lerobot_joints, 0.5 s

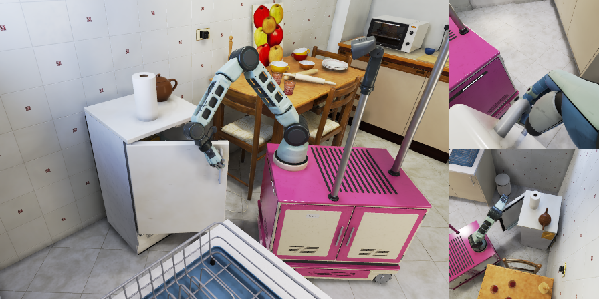R joints 7 36 43 109 -1 72 -61, 642 149 756, -43 -55 -71, -43 82 -38, 1, tips 11 31 102, 17 37 102, 4 54 106, -11 55 103, -23 43 92. Camera 666 1381 1606, -2 -84 -54, -100 -1 5
{"j1.pos": 7.5, "j2.pos": 36.4, "j3.pos": 42.9, "j4.pos": 109.3, "j5.pos": -0.8, "j6.pos": 72.2, "j7.pos": -60.9, "grip.pos": 2, "thumb_x.pos": 10.8, "thumb_y.pos": 31.2, "thumb_z.pos": 101.6, "index_x.pos": 17.4, "index_y.pos": 36.5, "index_z.pos": 101.6, "middle_x.pos": 3.6, "middle_y.pos": 53.7, "middle_z.pos": 106.3, "ring_x.pos": -10.6, "ring_y.pos": 55.4, "ring_z.pos": 102.9, "little_x.pos": -23.3, "little_y.pos": 42.8, "little_z.pos": 92.1}

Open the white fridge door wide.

{"j1.pos": -2.0, "j2.pos": 41.2, "j3.pos": 41.2, "j4.pos": 99.6, "j5.pos": 7.0, "j6.pos": 66.6, "j7.pos": -44.7, "grip.pos": 0, "thumb_x.pos": 17.1, "thumb_y.pos": 61.2, "thumb_z.pos": 84.0, "index_x.pos": 15.7, "index_y.pos": 25.6, "index_z.pos": 94.9, "middle_x.pos": 3.9, "middle_y.pos": 38.6, "middle_z.pos": 99.9, "ring_x.pos": -10.1, "ring_y.pos": 48.3, "ring_z.pos": 101.1, "little_x.pos": -23.3, "little_y.pos": 42.8, "little_z.pos": 92.1}
